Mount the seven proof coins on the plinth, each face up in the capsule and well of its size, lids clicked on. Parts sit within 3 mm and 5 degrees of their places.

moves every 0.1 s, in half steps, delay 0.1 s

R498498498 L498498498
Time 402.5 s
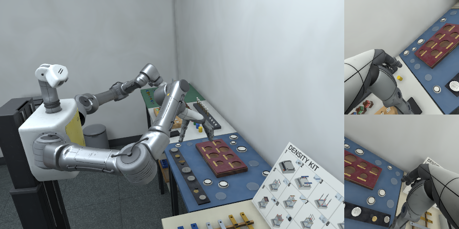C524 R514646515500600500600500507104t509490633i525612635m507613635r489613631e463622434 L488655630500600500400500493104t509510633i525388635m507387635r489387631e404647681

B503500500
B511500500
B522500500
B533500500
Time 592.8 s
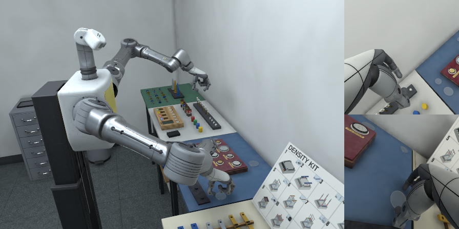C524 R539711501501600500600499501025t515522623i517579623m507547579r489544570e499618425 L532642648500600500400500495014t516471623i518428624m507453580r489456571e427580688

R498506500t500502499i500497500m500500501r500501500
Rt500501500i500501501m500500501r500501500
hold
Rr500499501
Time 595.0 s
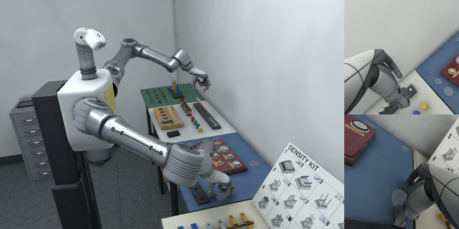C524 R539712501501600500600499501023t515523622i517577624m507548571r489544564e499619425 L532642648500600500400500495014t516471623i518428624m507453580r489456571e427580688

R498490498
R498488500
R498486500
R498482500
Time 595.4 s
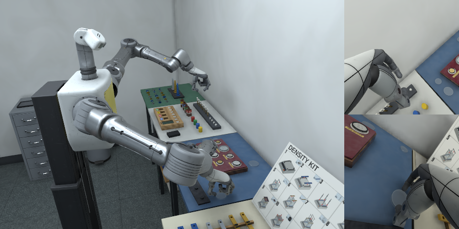C524 R539711501501600500600499501023t515523622i517577624m507548571r489545564e499618424 L532642648500600500400500495014t516471623i518428624m507453580r489456571e427580688

R498476500
R502466502
R506458511500498500500
R516452532500496500500
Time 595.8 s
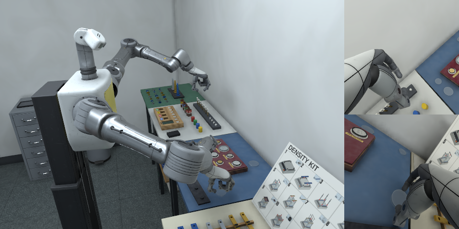C524 R539706501501600500600499501023t515523622i517577624m507548571r489545564e499615424 L532642648500600500400500495014t516471623i518428624m507453580r489456571e427580688

R528452552500494500500
R541462573500490500500
R548476587500488500500
R551488592502488500500
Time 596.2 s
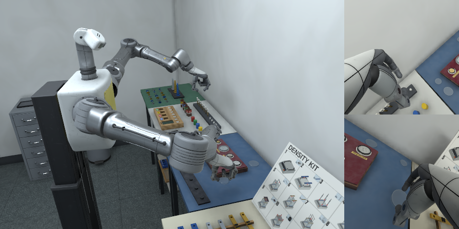C524 R545697511501600500600499505023t515523622i517577624m507548571r489545564e504611431 L532642648500600500400500495014t516471623i518428624m507453580r489456571e427580688

R551494592502488500500
R551500592502488498500t500505499i501495499
R552504590502488498500t500506499m500500499r500500499
R547508583502490498500t500507498i501494498m500500498r500501498
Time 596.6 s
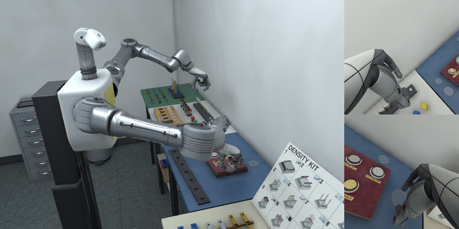C524 R556696531500600501599500514023t515523622i517577624m507548571r489545564e512612447 L532642648500600500400500495014t516471623i518428624m507453580r489456571e427580688

R541508573502492498500t501508499i501493498m500501497r500501497
R528506552503494496500t500508498i501492497
R518502532503496496500t500508498
R509502516502496498500t500508498
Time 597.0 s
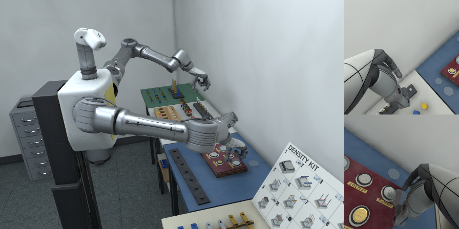C524 R564698546500600501598500520023t515524622i517577624m507549568r489546561e515615462 L532642648500600500400500495014t516471623i518428624m507453580r489456571e427580688

R505500507t500506499i500494499
R502500500t500504499i500496499m500499501
Rt500504499m500499502r500499502
Rt500504499m500499503
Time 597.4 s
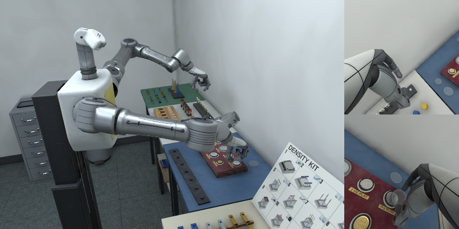C524 R566699549500600502598499522023t515524622i517577624m507549568r489546561e515616464 L532642648500600500400500495014t516471623i518428624m507453580r489456571e427580688

Rt500504499r500499502
hold
hold
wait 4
R499500504499500506500
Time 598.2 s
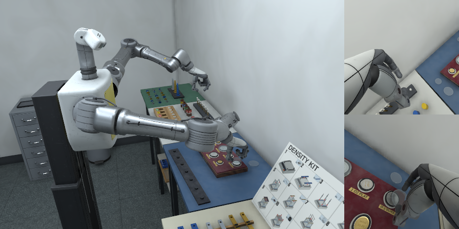C524 R566699549501600502598499522023t515524622i517577624m507548571r489545563e515616464 L532642648500600500400500495014t516471623i518428624m507453580r489456571e427580688

R502502511496500511500
R504504513495500513500
R504508511498500512500
R501510506
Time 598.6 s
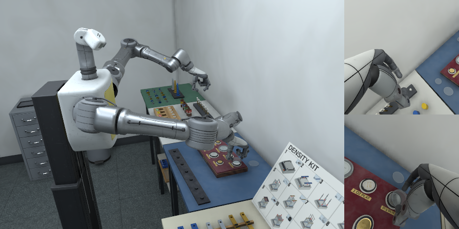C524 R566699551494600500597506522023t515524622i517577624m507548571r489545563e516616468 L532642648500600500400500495014t516471623i518428624m507453580r489456571e427580688

R498512502500500502500
R496510497
R496506497
R496502497
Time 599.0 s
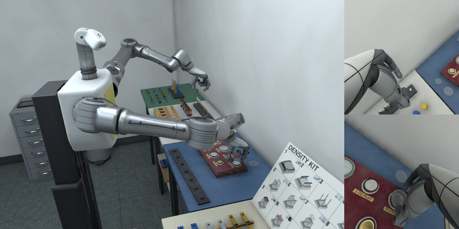C524 R567702552491600499597509522023t515524622i517577624m507548571r489545563e516618470 L532642648500600500400500495014t516471623i518428624m507453580r489456571e427580688

R495500497
R493500496501500496500
R493502496502500492500
R493504496502500488500m500500501r500500501
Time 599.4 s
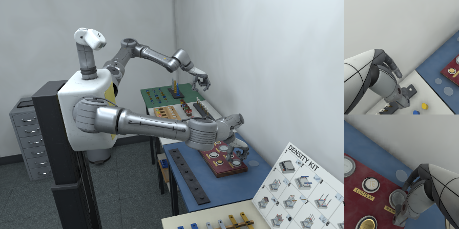C524 R566703552492600499597508522023t515524622i517578624m507548571r489545563e515618470 L532642648500600500400500495014t516471623i518428624m507453580r489456571e427580688

R495506497503500486500t500504499i501494498
R496504497504500489500t500505499i501493498m500500499r500500499
R498502498t500506499i501492498m500501497r500501498
R498500498500500498500t500505499i501494498
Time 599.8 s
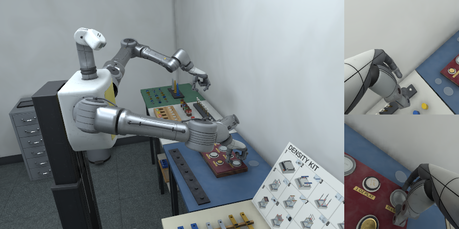C524 R566704552500600502598499522023t515524622i517578624m507548572r489545564e515619468 L532642648500600500400500495014t516471623i518428624m507453580r489456571e427580688

Rt500503499i501496499m500500499
Rt500503499m500499501r500499501
Rt500503499m500499502
Rt500504499
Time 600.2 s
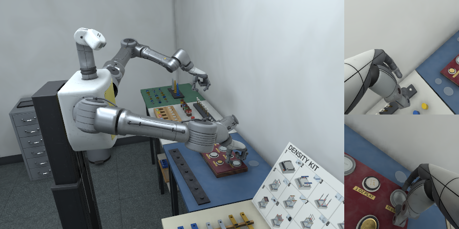C524 R566704552501600502598499522023t515524622i517578624m507548570r489545563e515619468 L532642648500600500400500495014t516471623i518428624m507453580r489456571e427580688

R498504498
R498510498
R496516497t500504500i500496499m500500501r500500501
R496520497t500505500i500495499
R496524497t500505500m500500499r500501500
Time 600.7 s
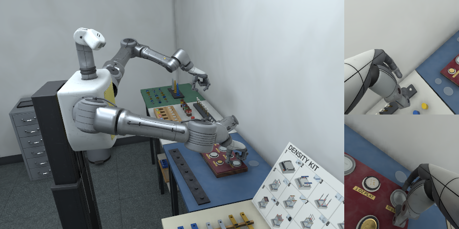C524 R566705552502600502598498522023t515523621i517578623m507547571r489545563e515619468 L532641648500600500400500495014t516471623i518428624m507453580r489456571e427580688

R496526497
R496528497t500506500m500500499r500500499
Rm500500501r500499500
R496518497t500506501r500499501
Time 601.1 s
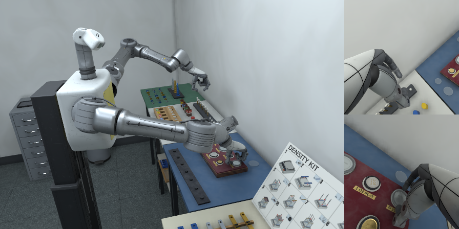C524 R566705552502600502598498522024t515523621i517578622m507547571r489546563e515620469 L532641648500600500400500495014t516471623i518428624m507453580r489456571e428580688

R495510497t500506501
R495502497m500500501
R496494497
R496490497
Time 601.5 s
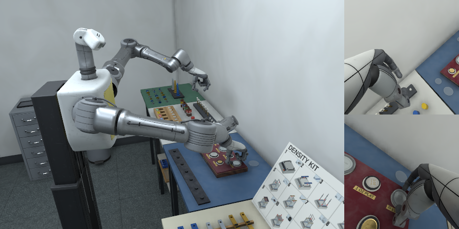C524 R566705552502600502598498522023t515523622i517578622m507547572r489545564e515620468 L532642648500600500400500495014t516471623i518428624m507453580r489456571e428580688

R496490497t500505499
Rt500505499i501494499
Rt500506498i501493498m500500499
Rt500507499i501492498m500500498r500501499
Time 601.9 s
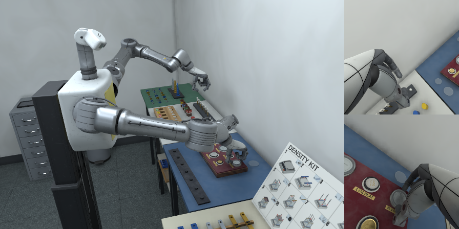C524 R566704552501600502598498522023t515524622i517578624m507547572r489545564e515619468 L532642648500600500400500495014t516471623i518428624m507453580r489456571e427580688

Rt500508498i501491497m500501497r500501498
hold
Rt500508498m500501498r500501498
hold
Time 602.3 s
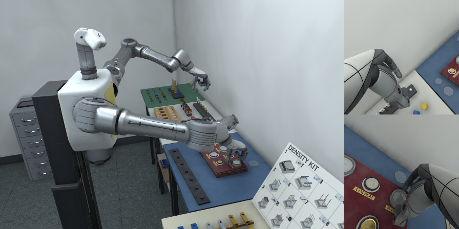C524 R566704552501600502598499522023t515524622i517578624m507549569r489546562e515619468 L532642648500600500400500495014t516471623i518428624m507453580r489456571e427580688

R496500497
R496504497
R496506497
hold
hold
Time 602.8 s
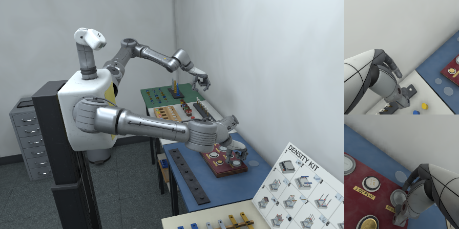C524 R566704552501600502598498522023t515524622i517578624m507549569r489547561e515619468 L532642648500600500400500495014t516471623i518428624m507453580r489456571e427580688

Rt500506499i501493498m500500499r500500499
R498498498t500502500i500497500m500500499
R496492497t500499500i500501500m500500501r500500501
R499484496m500500501r500500501
R504472491t500498500i500501500
R514464478500502500500t500497500i500502500m500499503r500499502
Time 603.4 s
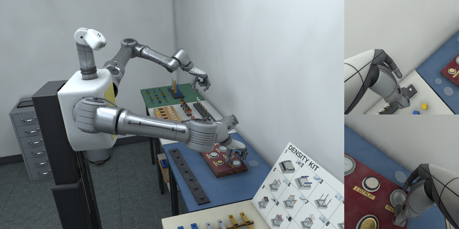C524 R566703551501600502598499522024t515524622i517578624m507549569r489547561e515618468 L532642648500600500400500495014t516471623i518428624m507453580r489456571e427580688

R536466454500504500500m500499506r500498505
R556472432500506500500m500500506r500497507
R569484418500506500500m500500506r500498506
R572494414500506498500m500499505r500499504
